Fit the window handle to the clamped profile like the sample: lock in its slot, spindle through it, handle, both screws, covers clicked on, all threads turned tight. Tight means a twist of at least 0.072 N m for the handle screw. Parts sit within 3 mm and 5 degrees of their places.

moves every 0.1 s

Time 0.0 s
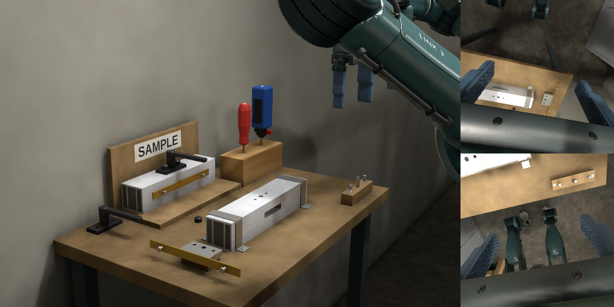C517 R564562547500600500557500582110e624520589 L560543474500600501443501418110e527505407

hold
B505502500
B517507500
B532514500
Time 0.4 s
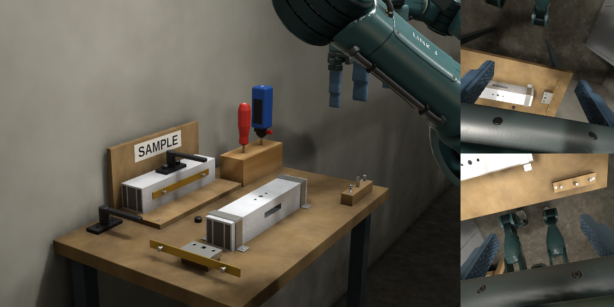C517 R560562548500600500557500582110e622520589 L556543475500600501443501418110e524505408

B543519499
B545520499
B539517499
B526511500
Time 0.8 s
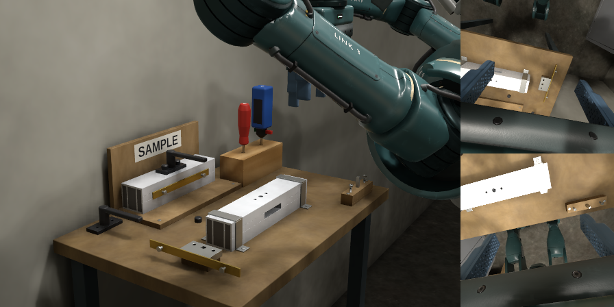C517 R541562552501600500557500582110e603520593 L536544479500600501443501418110e505505411

hold
hold
hold
hold
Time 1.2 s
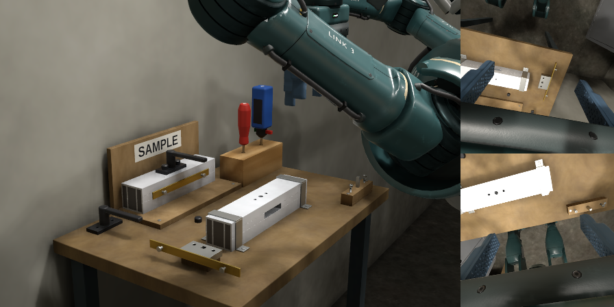C517 R540562552500600500557500582110e601520593 L536543479500600501443501418110e503505412

hold
hold
hold
R505505503500500500460 L496505501500496500472
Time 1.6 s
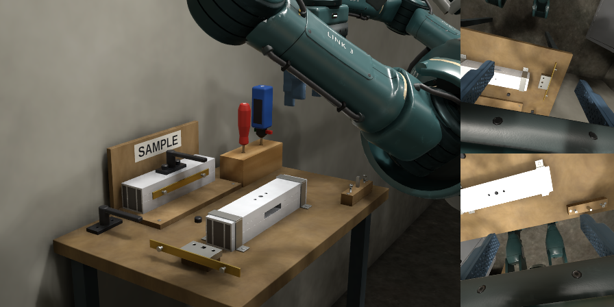C517 R540562552500600500557500582110e601520593 L536543479500600501444501417110e503505412

R512513506500500500460 L491512502500492500500
R523525512500500500460 L483522503500484500500
R532535518500500500460 L476531504500477500500
R540543522500500500460 L471538505500472500500e493515492
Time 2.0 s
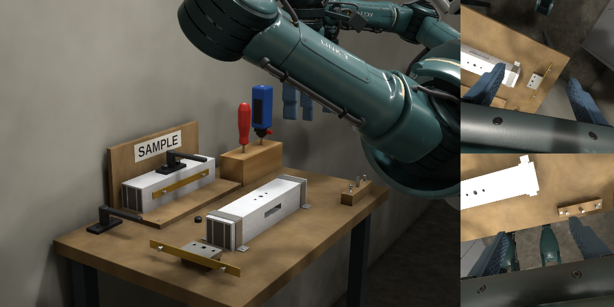C517 R550574558500600500557500582078e610526599 L527554480500600501467501406082e501509410

R543546523500499499460 L468541505500470500500e494515493
R544547523499499499460 L468541505500469500500e493516496
R543547523500500500460 L467542506500469500500e492517498
R539547521500500500465 L467542506500469500500e493516500
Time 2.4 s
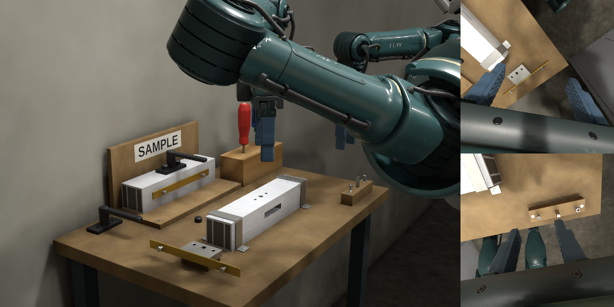C517 R568594567500600500556500583042e631538604 L514571483501600501511501401082e498516408

R532545517 L467542506500469500500e493515502
R520535510 L467542506500469500500
R510524505 L467542506500469501500
R503512502 L467543505500470501500
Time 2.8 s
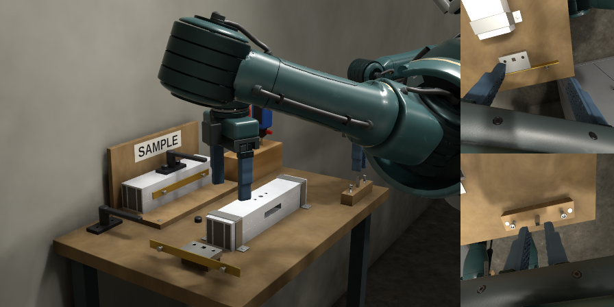C517 R576607571501600500556500583020e643545603 L500589485501600501553500415082e494522410

L468543506500471500500
L471543505500473500500e493513512
L475541504500477501500
L484532503500485501500
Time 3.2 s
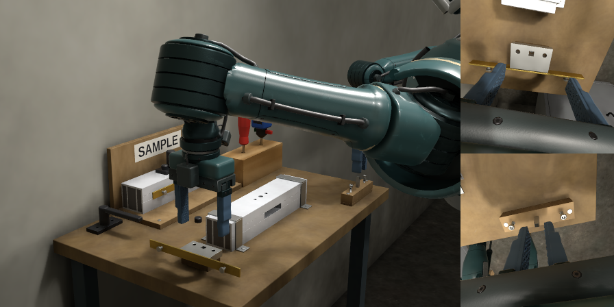C517 R576607571501600500556500583020e643545603 L488607487501600501580500440082e491528414

L492522502500492500500
L498511501
hold
hold
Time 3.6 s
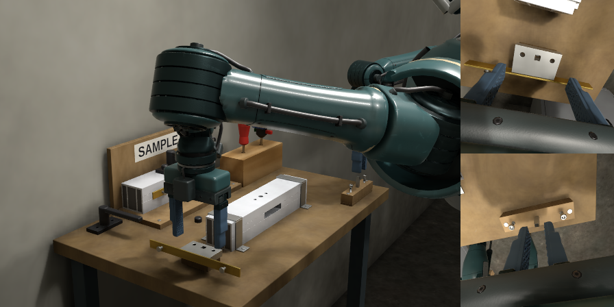C517 R576607571501600500556500583020e643545603 L487611487501600501582500443082e490531416

L500499500
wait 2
R499507500 L499505501
R499514500 L498511501500500501500
R500517500 L498519501
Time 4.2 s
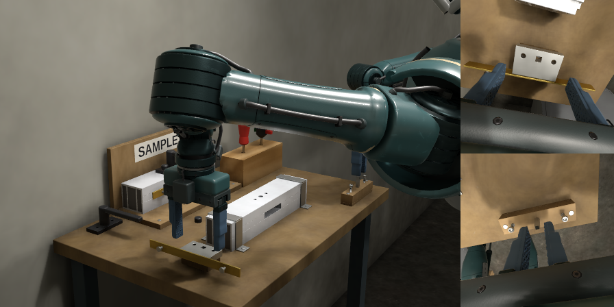C517 R576610571501600500556500583020e642546603 L487613488500600501582500443082e490532417

R500513500 L499521501500499500500
R500507500 L500518500
L500512500
L500506500
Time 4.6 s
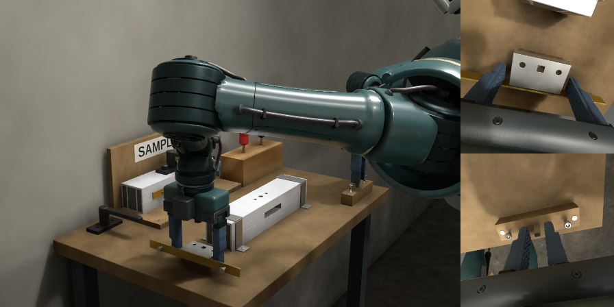C517 R576613571501600500556500583020e642547603 L487620488500600501583500444082e489535418

hold
R500500500
hold
L500500500500500500460
L500500500500500500460
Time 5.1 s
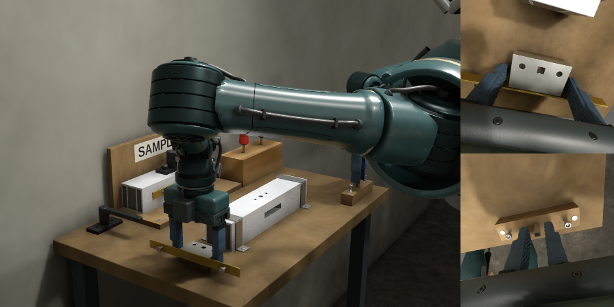C517 R576613571501600500556500583020e642547603 L487620488500600501583500444074e489535419

L500500500500500500460
L500500500500500500460
L500500500500500500490
L500500500500500500490
L500498500500500500490
L500492500
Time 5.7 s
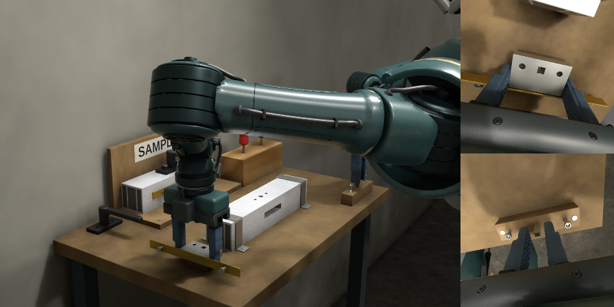C517 R576613571501600500556500583020e642547603 L487620488500600500583500444065e489535419

L501484501
L505472505500495500500
L510464510500489500500e504480503
L518467519500480501500
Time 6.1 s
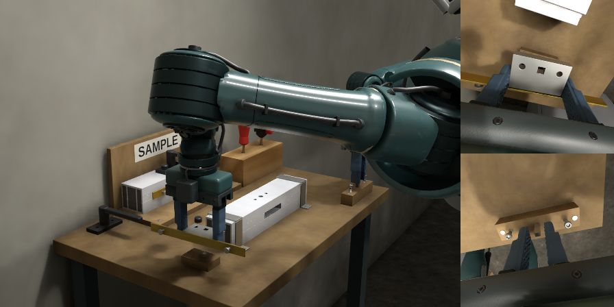C517 R576613571501600500556500583020e642547603 L489610490500600501587500450065e490530418

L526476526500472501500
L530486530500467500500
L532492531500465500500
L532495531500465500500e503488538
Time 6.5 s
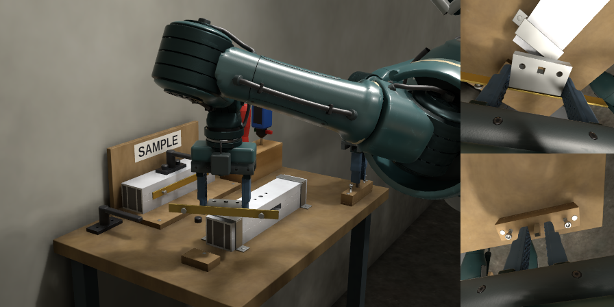C517 R576613571501600500556500583020e642547603 L500603501500600501600500492065e490524430

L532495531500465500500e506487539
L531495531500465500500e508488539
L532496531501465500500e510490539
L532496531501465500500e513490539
